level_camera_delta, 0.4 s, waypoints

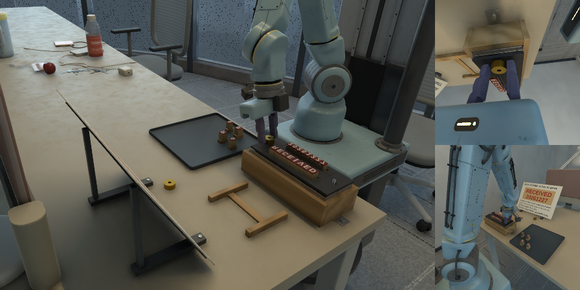R 144 372 727, 17 97 -18, 75 -1 66, 30. Camera 1211, 2 49 87, 100 -5 0

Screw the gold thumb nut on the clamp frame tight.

R499500500513460517500
